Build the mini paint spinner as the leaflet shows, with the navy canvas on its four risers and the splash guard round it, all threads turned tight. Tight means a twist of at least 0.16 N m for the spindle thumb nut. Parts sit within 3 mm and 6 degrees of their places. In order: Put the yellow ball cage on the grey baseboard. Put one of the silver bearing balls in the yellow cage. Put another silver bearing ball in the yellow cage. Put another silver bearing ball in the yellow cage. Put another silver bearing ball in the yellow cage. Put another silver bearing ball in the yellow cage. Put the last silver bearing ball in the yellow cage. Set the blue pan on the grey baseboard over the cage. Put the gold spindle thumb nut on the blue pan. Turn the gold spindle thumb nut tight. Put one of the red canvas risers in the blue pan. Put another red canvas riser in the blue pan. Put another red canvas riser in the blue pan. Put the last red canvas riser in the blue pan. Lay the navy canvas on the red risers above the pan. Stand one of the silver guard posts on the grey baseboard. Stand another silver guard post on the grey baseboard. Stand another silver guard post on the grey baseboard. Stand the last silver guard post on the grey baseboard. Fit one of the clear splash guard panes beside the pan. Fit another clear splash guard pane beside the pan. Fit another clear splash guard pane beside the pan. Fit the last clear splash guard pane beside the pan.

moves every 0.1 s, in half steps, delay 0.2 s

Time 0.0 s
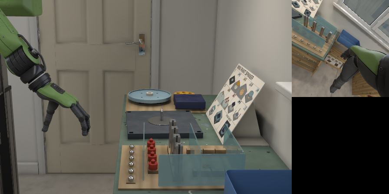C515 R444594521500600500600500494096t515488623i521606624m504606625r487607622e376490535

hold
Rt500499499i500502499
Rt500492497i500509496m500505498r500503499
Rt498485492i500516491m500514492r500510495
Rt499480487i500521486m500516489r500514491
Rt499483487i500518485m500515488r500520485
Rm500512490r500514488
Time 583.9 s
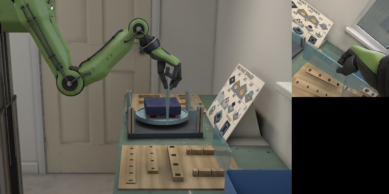C515 R520579591500600500600500498000t515540625i524554625m507554626r490543556e438574583

hold
hold
B500500502
B500500507
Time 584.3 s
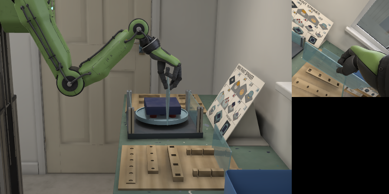C515 R520579591500600500600500498000t515540625i524554625m507554626r490543556e438574583

B500500514
B500500521
R500500503 B500500527
B500500533
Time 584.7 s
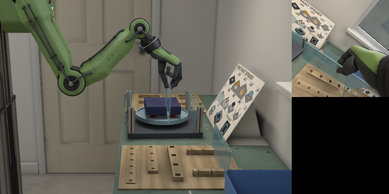C515 R521579594500600500600500501000t515540625i524554625m507554626r490543556e439574584

B500500539
R501498501 B500500544
B500500549
B500500554
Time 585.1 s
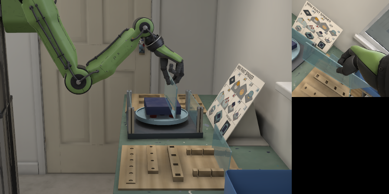C515 R523579609500600500599500512000t515540625i524554625m507554626r490543556e443574589

B500500559
R499498501 B500500564
B500500568
B500500572
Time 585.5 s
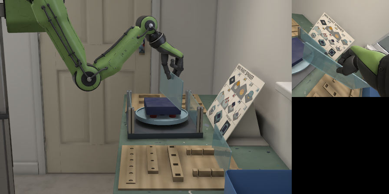C515 R524579633500600500596500528000t515540625i524554625m507554626r490543556e448574600

B500500575
R499500501500498500500 B500500578
B500500580
R499498501 B500500582
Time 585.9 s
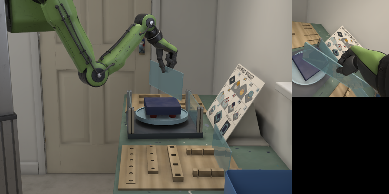C515 R520579660500600500589500546000t515540625i524554625m507554626r490543556e452574614

B500500584
B500500585
B500500586
B500500587
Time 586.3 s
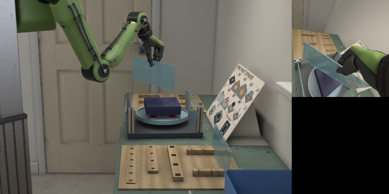C515 R505579697500600500572500569000t515540625i524554625m507554626r490543556e452574632

B500500586
B500500584
B500500583
B500500582
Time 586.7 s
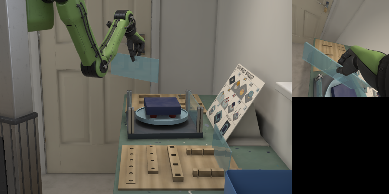C515 R483579726500600500552500585000t515540625i524554625m507554626r490543556e448574650

B500500579
B500500577
B500500574
B500500570
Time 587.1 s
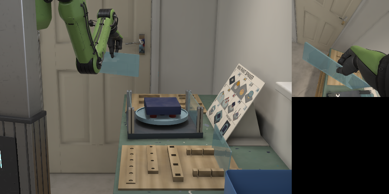C515 R459579745500600500533500595000t515540625i524554625m507554626r490543556e441574665

B500500566
B500500562
B500500557
B500500553
